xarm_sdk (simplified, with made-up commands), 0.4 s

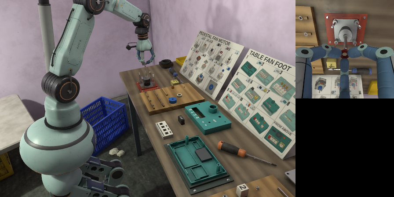R 411 276 149, -1 -1 -100, 49 87 -1, 14, tips 0 -16 133, 13 7 133, -12 6 133. Base. Camera 111 -935 633, 20 84 -50, 95 -29 -9
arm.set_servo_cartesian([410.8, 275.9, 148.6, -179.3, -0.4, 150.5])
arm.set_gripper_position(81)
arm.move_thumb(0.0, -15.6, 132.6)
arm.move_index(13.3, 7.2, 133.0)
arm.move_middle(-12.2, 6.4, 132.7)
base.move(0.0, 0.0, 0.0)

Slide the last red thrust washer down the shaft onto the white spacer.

arm.set_servo_cartesian([409.7, 279.4, 142.6, -179.5, -0.7, 149.9])
arm.set_gripper_position(0)
arm.move_thumb(0.0, -12.2, 130.4)
arm.move_index(8.4, 4.4, 129.6)
arm.move_middle(-6.9, 3.7, 129.6)
